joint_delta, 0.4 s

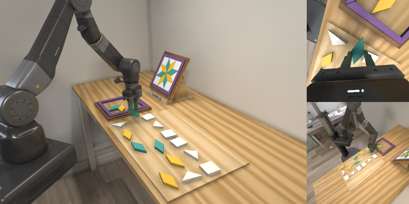R joints 11 51 87 0 43 80, 547 -164 71, 0 0 -100, 100 -2 0, 37. Torso joints 502. Base. Camera -387 -709 584, 83 39 -40, 41 -91 -4

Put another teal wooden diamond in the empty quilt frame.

R421546377501580525490 B500500500
